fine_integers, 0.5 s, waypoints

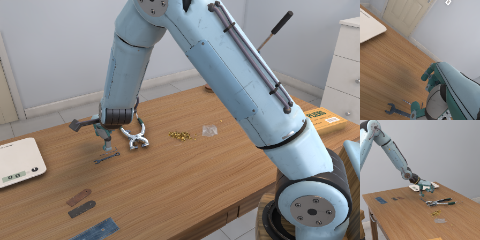R 810 -333 36, 13 -15 -98, 66 -73 19, 34, tips 15 13 111, 16 80 112, 6 44 74, -10 41 66, -22 39 60. Camera 395 399 581, 18 -85 -50, -98 -21 0
81009,-33271,3606,27592,10611,1026,3385,1516,1310,11140,1559,8022,11174,626,4368,7427,-1016,4058,6559,-2170,3868,5970

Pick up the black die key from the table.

79144,-33842,2872,28304,10877,605,891,1743,3036,10639,1812,6279,10775,625,4369,7437,-1023,4061,6508,-2143,3873,5978
